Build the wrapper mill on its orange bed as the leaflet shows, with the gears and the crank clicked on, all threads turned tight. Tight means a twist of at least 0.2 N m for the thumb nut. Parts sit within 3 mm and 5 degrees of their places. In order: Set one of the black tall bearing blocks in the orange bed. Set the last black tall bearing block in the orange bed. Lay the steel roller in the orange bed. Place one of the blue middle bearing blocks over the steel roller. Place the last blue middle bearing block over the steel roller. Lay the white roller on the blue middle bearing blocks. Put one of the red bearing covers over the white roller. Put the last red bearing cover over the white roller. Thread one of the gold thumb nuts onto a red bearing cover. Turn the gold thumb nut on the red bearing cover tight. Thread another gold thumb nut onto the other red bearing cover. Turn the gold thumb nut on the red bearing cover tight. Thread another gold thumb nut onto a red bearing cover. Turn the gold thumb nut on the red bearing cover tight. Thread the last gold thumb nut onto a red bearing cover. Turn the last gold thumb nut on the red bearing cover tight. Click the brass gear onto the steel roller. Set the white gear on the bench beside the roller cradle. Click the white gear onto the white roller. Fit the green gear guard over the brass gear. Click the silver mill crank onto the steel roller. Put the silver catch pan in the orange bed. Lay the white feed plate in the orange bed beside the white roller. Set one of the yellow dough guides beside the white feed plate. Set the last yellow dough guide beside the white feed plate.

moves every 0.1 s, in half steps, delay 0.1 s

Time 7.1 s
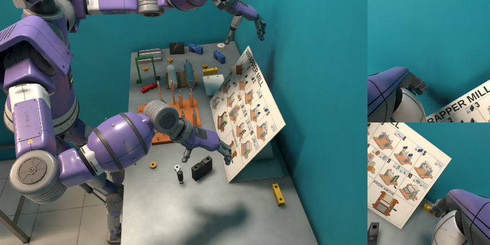C546 R502674378500600500600500508096t515488623i521606624m504606625r487607622e414630336 L541635469500600500401500486096t515512623i521394624m504394625r487393622e462615510

R498538501e503548501 L500542500e509584468
R500530500e502546499 L500530500e508578466
R504504499499500496500e500524500 L497500499e504548465
R502494499e500510500 L497492499501500497500e500522475
Le498506488
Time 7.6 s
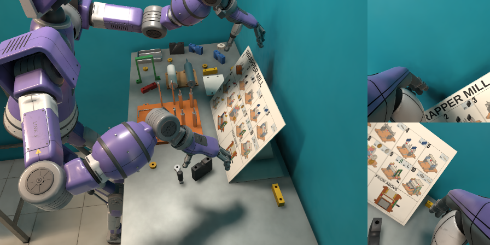C546 R502680378500600500600500508096t515488623i521606624m504606625r487607622e414639336 L541641469499600500401499486096t515512623i521394624m504394625r487393622e464632503

L500502500500500500500
hold
hold
E512503
E537509
